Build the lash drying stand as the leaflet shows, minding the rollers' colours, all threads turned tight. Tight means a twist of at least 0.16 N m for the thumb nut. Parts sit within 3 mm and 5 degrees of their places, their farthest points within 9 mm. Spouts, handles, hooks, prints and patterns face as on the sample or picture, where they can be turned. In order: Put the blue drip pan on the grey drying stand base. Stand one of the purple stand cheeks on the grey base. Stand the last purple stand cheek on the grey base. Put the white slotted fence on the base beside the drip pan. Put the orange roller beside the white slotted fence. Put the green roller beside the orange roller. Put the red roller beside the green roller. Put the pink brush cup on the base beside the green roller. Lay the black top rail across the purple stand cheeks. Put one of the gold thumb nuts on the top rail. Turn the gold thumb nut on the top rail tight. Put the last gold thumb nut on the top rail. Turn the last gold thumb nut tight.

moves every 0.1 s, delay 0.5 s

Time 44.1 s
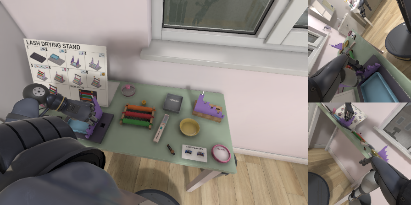C551 R531653238490594532472466590096t515487623i524606624m506606625r490540566l479540559e594585146 L427635331512597523404505527003t516463624i524446625m507446625r490457556l478458551e390603255 E533551

L501508498t504469485i496515493m500515492
L500509499
L499508500
L499509500
L499510501
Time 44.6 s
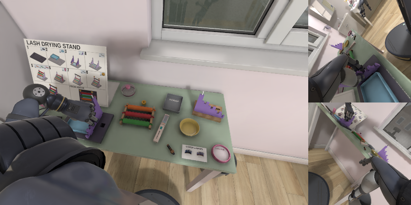C551 R531653238490594532472466590096t515487623i524606624m506606625r490540566l479540559e594585147 L427635331512597523404505527002t515463624i524446625m505446625r490457556l478458551e390603255 E533551

hold
hold
hold
L499508500t506465482i496518492m504518490
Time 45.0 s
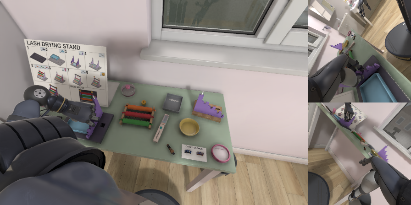C551 R531653238490594532472466590096t515487623i524606624m506606625r490540566l479540559e593585147 L427636331512596524404505527001t514463624i523446625m501447625r490457556l478458551e390603254 E533551

L499511500t506464481i496518491m504518489
L498512500
L497513498i492517492m500519489
L497514498
hold
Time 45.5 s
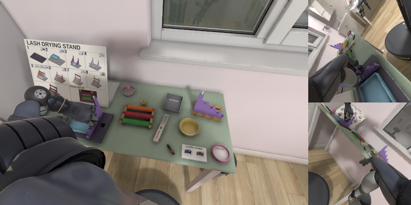C551 R531653238490594532472466590096t515487623i524606624m506606625r490540566l479540559e593585147 L427637331512596524404505527001t514463624i523446625m501447625r490457556l478458551e390604254 E533551

L497513499i491516493
hold
L498513499
hold
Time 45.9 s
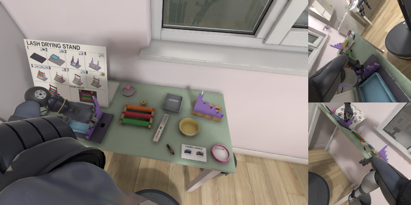C551 R531653238490594532472466590096t515487623i524606624m506606625r490540566l479540559e593585147 L427637331512596525404505527001t514463624i527447625m505447625r490457556l478458551e390604254 E533551

hold
L499500501
hold
L499501500
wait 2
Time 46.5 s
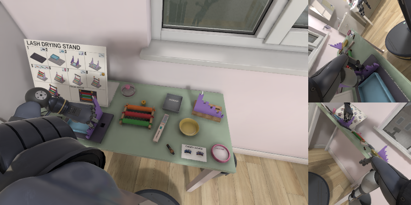C551 R531653238490594532472466590096t515487623i524606624m506606625r490540566l479540559e593585147 L427638331512596525404505527001t513463624i529447625m506447625r490457556l478458551e391604254 E533551

hold
Lt504471487i492513494m499514492
L500500500t501490497i497504499m500505498
Lt500501500i501499500m499499500
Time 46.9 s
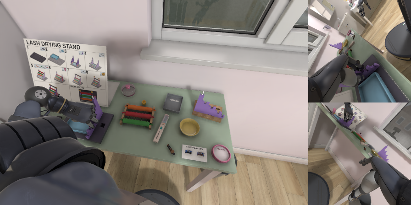C551 R531653238490594532472466590096t515487623i524606624m506606625r490540566l479540559e594584146 L427638331512597523404505527001t514463624i529446625m506447625r490457556l478458551e391604253 E533551

L500498500t500502500i502498500m498498500
L499491498t500503499i502497499m499497499
L498482496t500503499i501496499m500496499
L500471495t500507500i500491500m500491500r500502504l500502503
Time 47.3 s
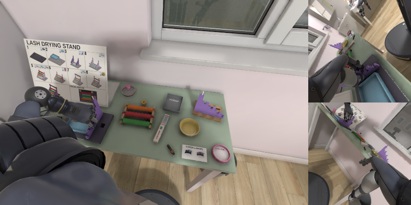C551 R531653238490594532472466590096t515487623i524606624m506606625r490540566l479540559e594584146 L427638331512597523404505527002t514464624i528446625m508447625r490457556l478458551e391604253 E533551

L505465497500498500500t501504500i498493500r500501504
L521473506499492500500t501502501i496495501r500502507l501502506
L539486515499487500500l501500504
L548494520500486500500i496500500r500500504l501500502
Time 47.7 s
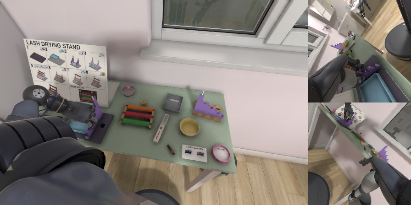C551 R531653238490594532472466590096t515487623i524606624m506606625r490540566l479540559e594584146 L427635330512597523404505527008t514467624i530444625m506444625r490457556l478458551e390603253 E533551

L549498521500485499500r500500502l500500502
L549500520500484499500r500500502
L549500520500485499500
L549500521500485499500r500500501l500500501
